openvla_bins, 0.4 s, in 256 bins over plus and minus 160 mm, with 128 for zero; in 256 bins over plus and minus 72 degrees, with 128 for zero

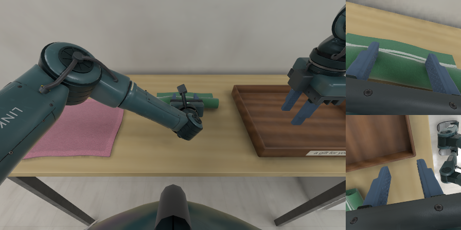R 299 -5 399, 0 72 70, -1 70 -72, 40. L 47 -72 630, 1 -50 86, 100 1 -1, 70. Base. Head 0 45. Camera 445, 0 -71 -70

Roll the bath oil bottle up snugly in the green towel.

128 128 128 128 128 128 94 129 105 158 128 128 128 163 128 128 128 128 128
